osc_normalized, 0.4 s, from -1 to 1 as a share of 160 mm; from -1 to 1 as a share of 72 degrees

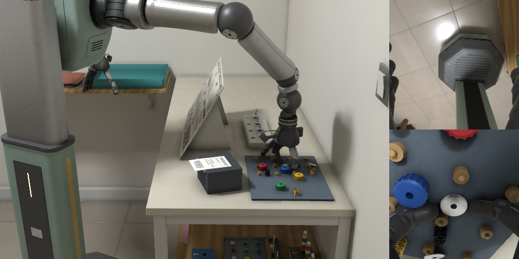R 259 -704 8, 0 0 -100, 65 76 0, 32, tips 0 -26 129, 23 102 129, 0 24 130, -23 102 129. L 454 171 112, 0 0 -100, 0 -100 0, 126, tips 0 76 145, 23 -74 147, 0 -74 147, -23 -74 147. Base. Camera -1171 -1075 721, 83 41 -37, 44 -90 -1

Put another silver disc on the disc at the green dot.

[0.000, 0.000, 0.000, 0.000, 0.000, 0.000, 0.67, 0.000, 0.019, -0.001, 0.000, 0.000, 0.000, 0.000, -0.027, -0.004, 0.000, 0.000, 0.000, 0.000, 0.000, 0.000, 0.000, 0.000, 0.000, -1.00, 0.000, 0.000, 0.000, 0.000, 0.000, 0.000, 0.000, 0.000, 0.000, 0.000, 0.000, 0.000, 0.000, 0.000, 0.000]
